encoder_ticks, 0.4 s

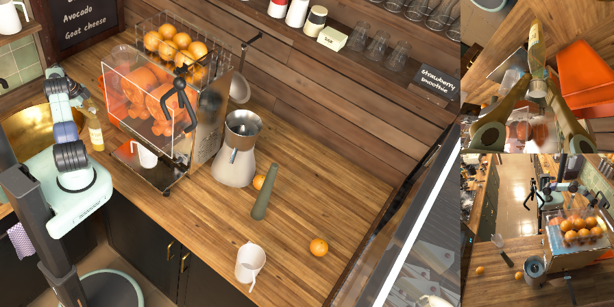R joints -60 63 59 -29 65 129, 339 281 1135, 35 -27 -90, 79 59 13, 20. Torso joints 985. Camera -301 -710 2264, 57 32 -76, 61 -78 13
1371,2763,2720,1720,2782,3511,20,985

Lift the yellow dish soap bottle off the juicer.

1372,2772,2729,1718,2766,3522,0,985
